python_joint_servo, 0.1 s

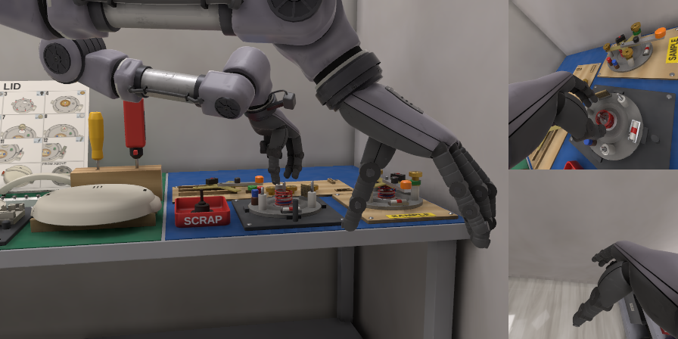R joints 28 -15 58 161 50 -170, 622 -8 113, 0 0 -100, 100 0 0, 96, tips 15 -12 123, 26 105 124, 5 106 125, -16 106 122, -40 102 103. L joints -7 12 88 -25 -74 83, 377 453 70, 0 1 -100, -26 -97 -1, 45, tips 15 -17 124, 23 -77 125, 5 -76 125, -11 -40 66, -27 -38 60. Torso joints 756. Base. Camera 627 -523 253, -30 94 -17, 95 30 -1
right.servo_j([0.494, -0.261, 1.005, 2.804, 0.876, -2.961])
right.gripper.move(0.096)
right.move_thumb(0.015, -0.012, 0.123)
right.move_index(0.026, 0.105, 0.124)
right.move_middle(0.005, 0.106, 0.125)
right.move_ring(-0.016, 0.106, 0.122)
right.move_little(-0.040, 0.102, 0.103)
left.servo_j([-0.124, 0.216, 1.541, -0.438, -1.285, 1.449])
left.gripper.move(0.045)
left.move_thumb(0.015, -0.017, 0.124)
left.move_index(0.023, -0.077, 0.125)
left.move_middle(0.005, -0.076, 0.125)
left.move_ring(-0.011, -0.040, 0.066)
left.move_little(-0.027, -0.038, 0.060)
torso.move(0.756)
base.move(0.000, 0.000, 0.000)

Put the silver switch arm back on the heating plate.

right.servo_j([0.493, -0.261, 1.006, 2.804, 0.877, -2.961])
left.servo_j([-0.126, 0.219, 1.556, -0.431, -1.299, 1.442])
left.move_thumb(0.014, -0.016, 0.124)
left.move_index(0.024, -0.077, 0.125)
left.move_little(-0.027, -0.038, 0.059)
